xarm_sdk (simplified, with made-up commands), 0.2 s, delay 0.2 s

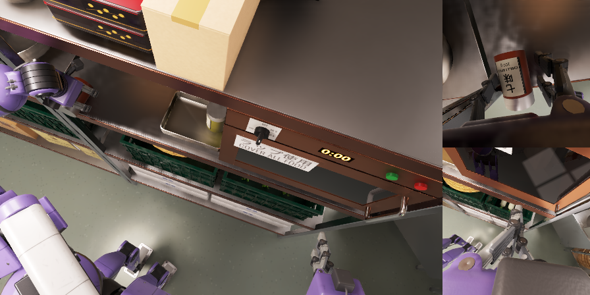R 443 -457 191, 66 29 -69, 40 -92 0, 0. L 455 374 52, 26 28 -93, 19 -95 -23, 84. Camera 286 -234 912, 31 14 -94, 55 -83 6
right.set_servo_cartesian([442.5, -456.7, 191.0, 179.9, -46.1, 23.8])
right.set_gripper_position(0)
left.set_servo_cartesian([454.7, 374.1, 52.1, -165.9, -17.4, 6.7])
left.set_gripper_position(555)

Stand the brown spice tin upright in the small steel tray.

right.set_servo_cartesian([442.6, -456.9, 190.9, 179.9, -46.1, 23.8])
right.set_gripper_position(1)
left.set_servo_cartesian([460.9, 354.2, 45.5, -165.9, -17.5, 6.6])
